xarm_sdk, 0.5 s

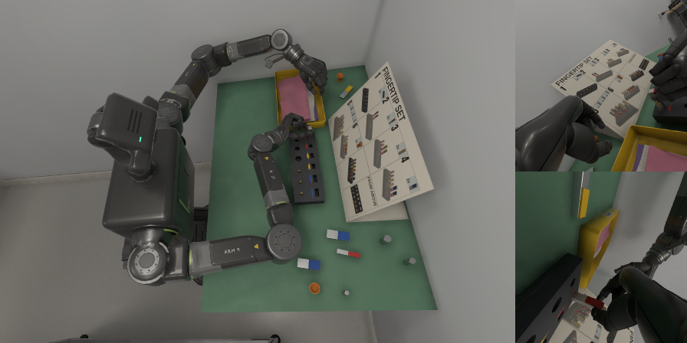R 516 206 86, 92 0 -38, 0 100 0, 2, tips 16 35 124, 16 60 125, 7 45 62, -10 43 56, -22 42 51. L 576 341 123, 29 -33 -90, -59 68 -44, 11, tips 15 -28 125, 15 -65 126, 6 -43 74, -10 -40 66, -22 -39 59. Base. Camera 394 -324 846, -9 46 -89, 99 -9 -14
right.set_servo_cartesian([516.1, 206.3, 85.7, -179.3, 67.4, -179.4])
right.set_gripper_position(21)
right.move_thumb(15.7, 35.1, 124.0)
right.move_index(15.6, 59.7, 125.1)
right.move_middle(6.8, 45.3, 62.4)
right.move_ring(-9.7, 42.7, 55.9)
right.move_little(-21.9, 41.7, 50.9)
left.set_servo_cartesian([576.4, 341.1, 123.3, -154.0, 0.0, -139.1])
left.set_gripper_position(97)
left.move_thumb(14.5, -28.2, 124.9)
left.move_index(14.9, -65.2, 125.7)
left.move_middle(6.4, -42.9, 73.7)
left.move_ring(-9.9, -40.1, 65.9)
left.move_little(-21.6, -38.8, 59.3)
base.move(0.0, 0.0, 0.0)

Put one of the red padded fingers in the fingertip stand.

right.set_servo_cartesian([516.2, 206.1, 76.7, -179.3, 67.5, -179.4])
right.set_gripper_position(0)
right.move_thumb(16.1, 42.8, 121.8)
right.move_index(16.7, 52.3, 122.9)
right.move_middle(6.7, 44.8, 62.7)
right.move_ring(-9.8, 42.9, 55.7)
right.move_little(-21.6, 41.7, 50.8)
left.set_servo_cartesian([576.4, 341.1, 123.4, -154.0, 0.0, -139.1])
left.set_gripper_position(100)
left.move_thumb(14.7, -27.5, 124.6)
left.move_index(14.7, -65.7, 125.7)
left.move_middle(6.3, -43.1, 73.5)
left.move_ring(-9.9, -40.1, 66.0)
left.move_little(-21.1, -38.9, 59.0)
base.move(0.1, -0.1, 0.0)
